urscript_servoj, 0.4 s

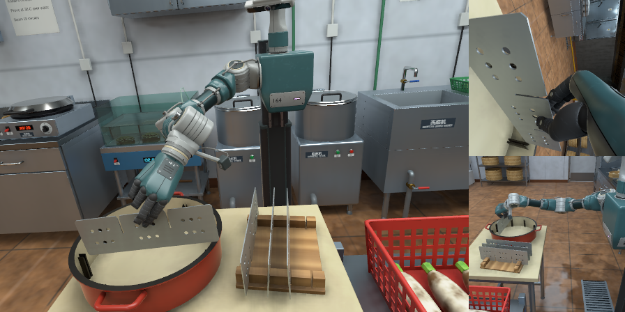R joints 62 43 -47 76 18 -78 9, 700 -405 164, 1 -63 -78, 100 -3 3, 0, tips 15 37 124, 23 50 125, 6 49 125, -10 42 56, -22 41 51. Torso joints 660. Camera 1218 -209 495, -93 0 -37, 4 100 -8
servoj([1.0750, 0.7474, -0.8225, 1.3223, 0.3089, -1.3666, 0.1494])
rq_move(255)
set_thumb([0.015, 0.037, 0.124])
set_index([0.023, 0.050, 0.125])
set_middle([0.006, 0.049, 0.125])
set_ring([-0.010, 0.042, 0.056])
set_little([-0.022, 0.041, 0.051])
set_torso([0.660])

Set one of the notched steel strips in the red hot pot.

servoj([1.1032, 0.7355, -0.8637, 1.3389, 0.2349, -1.4227, 0.1356])
set_thumb([0.016, 0.054, 0.118])
set_index([0.021, 0.041, 0.122])
set_middle([0.005, 0.042, 0.121])
set_little([-0.021, 0.041, 0.052])
